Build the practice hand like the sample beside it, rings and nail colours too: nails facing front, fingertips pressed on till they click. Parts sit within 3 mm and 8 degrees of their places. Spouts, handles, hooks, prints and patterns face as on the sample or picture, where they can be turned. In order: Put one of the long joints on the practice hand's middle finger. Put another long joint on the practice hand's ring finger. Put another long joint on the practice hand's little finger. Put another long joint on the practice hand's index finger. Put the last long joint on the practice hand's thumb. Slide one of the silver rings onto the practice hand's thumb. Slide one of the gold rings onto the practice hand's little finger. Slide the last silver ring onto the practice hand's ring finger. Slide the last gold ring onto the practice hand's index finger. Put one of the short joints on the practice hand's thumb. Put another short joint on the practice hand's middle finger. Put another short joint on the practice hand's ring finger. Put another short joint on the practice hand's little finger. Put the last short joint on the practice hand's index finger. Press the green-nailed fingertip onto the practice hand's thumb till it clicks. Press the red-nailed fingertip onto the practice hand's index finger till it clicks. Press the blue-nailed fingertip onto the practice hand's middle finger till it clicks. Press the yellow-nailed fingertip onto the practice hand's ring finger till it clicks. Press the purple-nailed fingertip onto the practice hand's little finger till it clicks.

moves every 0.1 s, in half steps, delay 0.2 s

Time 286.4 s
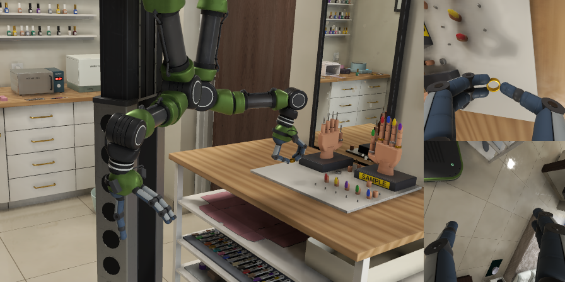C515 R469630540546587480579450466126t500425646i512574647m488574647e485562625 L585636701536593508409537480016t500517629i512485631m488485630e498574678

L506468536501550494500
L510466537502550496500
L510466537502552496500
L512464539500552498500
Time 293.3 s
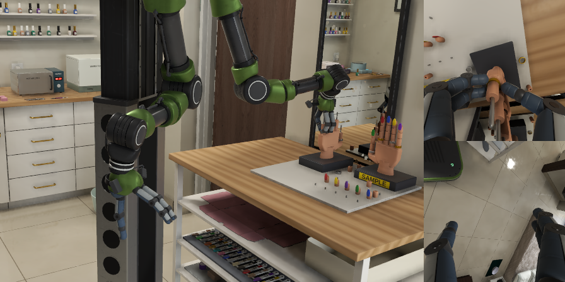C515 R469630540546587480579450466126t500425646i512574647m488574647e485562625 L619618738500600497476503597023t500521629i512481631m488481630e543569693

Lt500506500m500493500
hold
hold
L498496500
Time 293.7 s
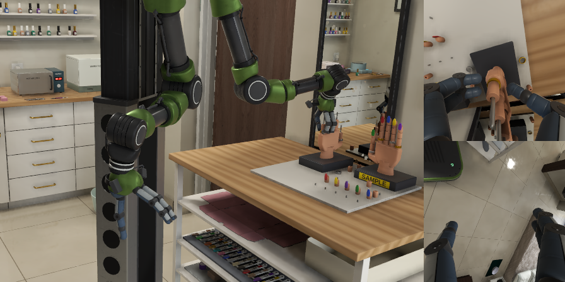C515 R469630540546587480579450466126t500425646i512574647m488574647e485562625 L620618738500600497476503597040t500529629i512472631m488472631e543569693

L498490500
L498476498
L496458498
L497426494502502500500
L497400488502506500500
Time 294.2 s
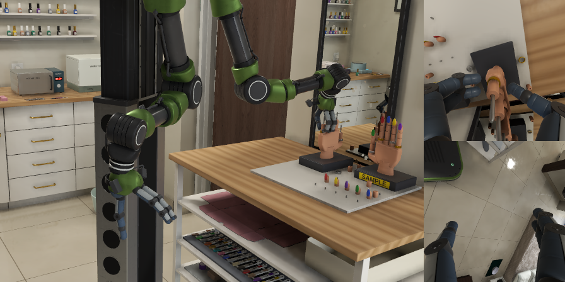C515 R469630540546587480579450466126t500425646i512574647m488574647e485562625 L620615738500600497476503597041t500529629i512472631m488472631e543569693

L499386472502510502500
L501392456502516502500
L508428437504522502500
L514472424506530501500
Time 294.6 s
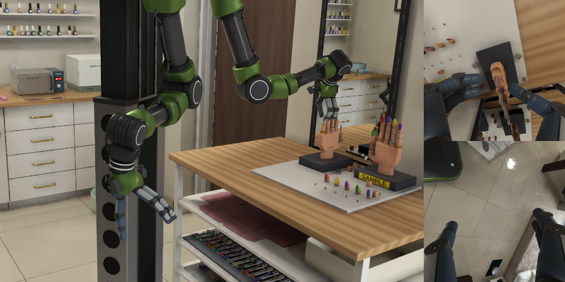C515 R469630540546587480579450466126t500425646i512574647m488574647e485562625 L620600735500600499480501598041t500529629i512472631m488472631e545569692

L524530423506538501500
L533576430506544499500
L536608444506546499500
L538622458504548498500
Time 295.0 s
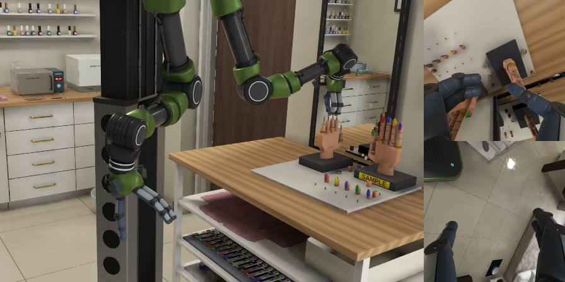C515 R469630540546587480579450466126t500425646i512574647m488574647e485562625 L624600724499600502498498600041t500529629i512472631m488472631e543570688

L533626472504550498500
L530624483502550498500
L525620489500550498500
L521616494500550498500
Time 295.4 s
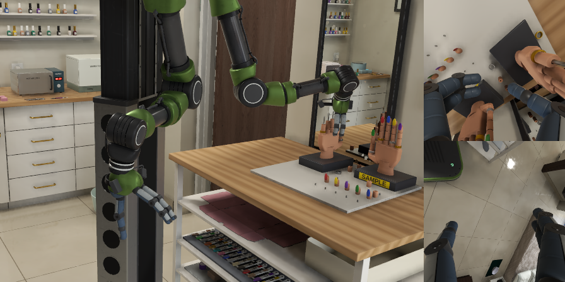C515 R469630540546587480579450466126t500425646i512574647m488574647e485562625 L630621718500600505528495596041t500529629i512472631m488472631e540571686

L516608498498548498500
L510598501498546498500
L504576502498538498500
L500554502498528498500
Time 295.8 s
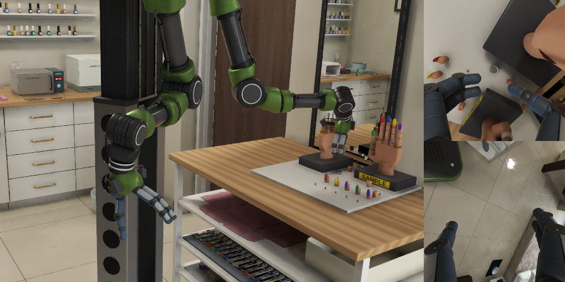C515 R469630540546587480579450466126t500425646i512574647m488574647e485562625 L633638718501600504552496586041t500529629i512472631m488472631e539571686

L498530500500518498500
hold
hold
hold
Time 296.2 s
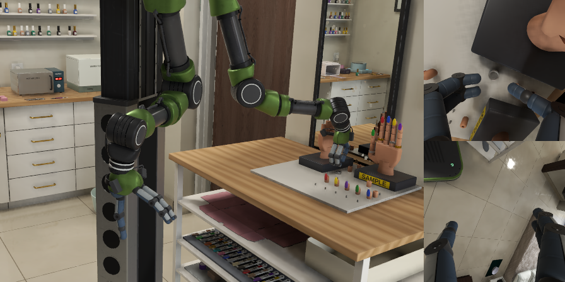C515 R469630540546587480579450466126t500425646i512574647m488574647e485562625 L633644718502600503560496580041t500529629i512472631m488472631e539571687

hold
hold
hold
L500498500
L500498502
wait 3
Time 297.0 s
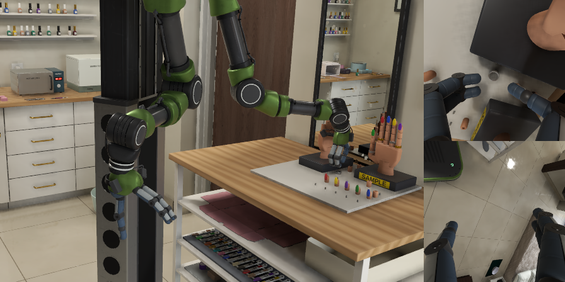C515 R469630540546587480579450466126t500425646i512574647m488574647e485562625 L634644718502600503560496580041t500529629i512472631m488472631e539571687

L498516498t500496500i500504500m500504500
L498532498t500495500i500505500m500505500
L498546498t500495500i500505500m500505500
L498546498t500495500i500505500m500505500
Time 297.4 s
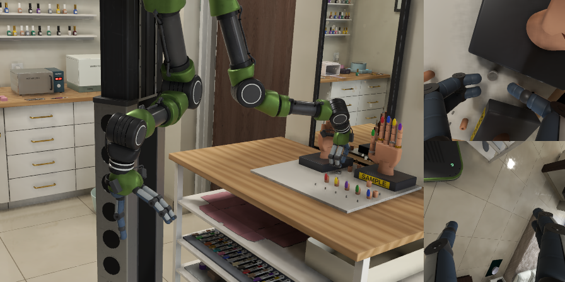C515 R469630540546587480579450466126t500425646i512574647m488574647e485562625 L634646718502600503560496580035t500527629i512474631m488474631e539571687

L498536500t500495500i500505500m500505500
L498522500498500498500t500495500i500505500m500505500
L498510500t500495500i500505500m500505500
Lt500495500i500505500m500505500
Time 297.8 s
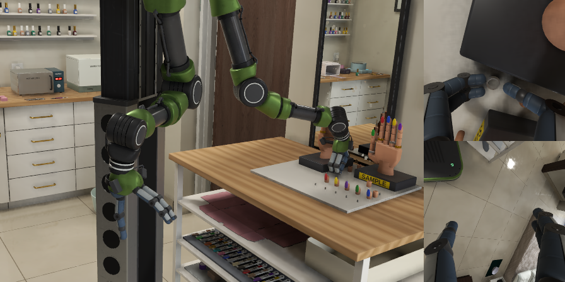C515 R469630540546587480580450466126t500425646i512574647m488574647e485562625 L634652718502600503560496580023t500521629i512480631m488480631e541570687

Lt500495500i500505500m500505500
Lt500495500i500505500m500505500
Lt500499500i500501500m500501500
Lt500499499i500501499
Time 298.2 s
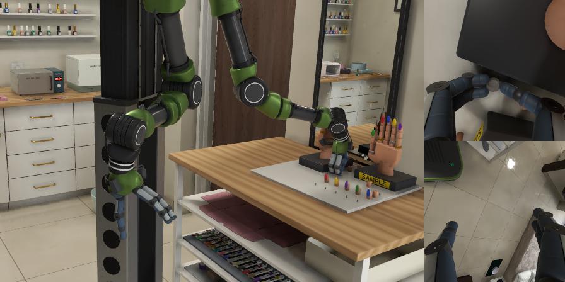C515 R469630540546587480579450466126t500425646i512574647m488574647e485562625 L634653718503600502560496580015t500517630i512485631m488485631e541570687

hold
Lm500501499
hold
L496500498
L496490498
L496478498500498500500
L498462498500492500500
L498444500498486502500
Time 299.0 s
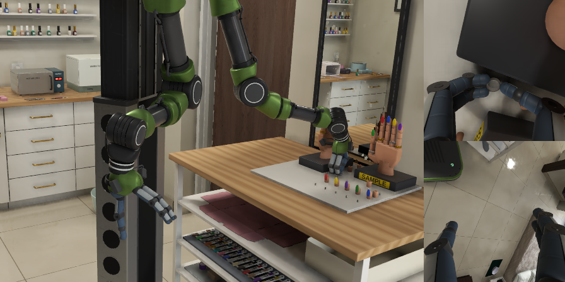C515 R469630540546587480579450466126t500425646i512574647m488574647e485562625 L634652718502600502560497580016t500517629i512485631m488485631e541570687

L498424500496474504500
L498404502494464505500
L500386504492456505500
L501376508490454505500
